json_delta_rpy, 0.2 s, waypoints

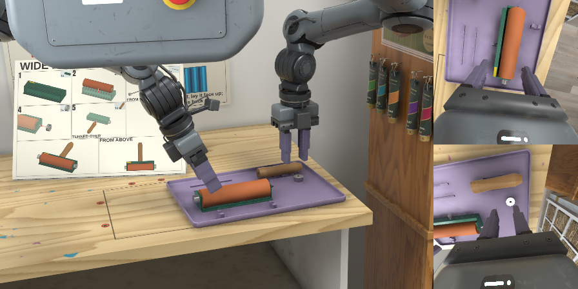R 490 -276 909, 2 1 -100, 32 -95 0, 33. L 384 -79 907, 12 -41 -91, -96 -28 0, 72. Base. Camera -947 -81 1444, 94 -1 -33, -3 -100 -4

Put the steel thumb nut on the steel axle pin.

{"right": {"position": {"x": 8.7, "y": -9.6, "z": -6.8}, "rotation": {"roll": -0.7, "pitch": 1.0, "yaw": 6.6}}, "left": {"position": {"x": 0.1, "y": 0.5, "z": 0.0}, "rotation": {"roll": 0.0, "pitch": -0.1, "yaw": 0.0}}, "base": {"forward": 0.1, "left": 0.0, "turn_left": 0.0}}
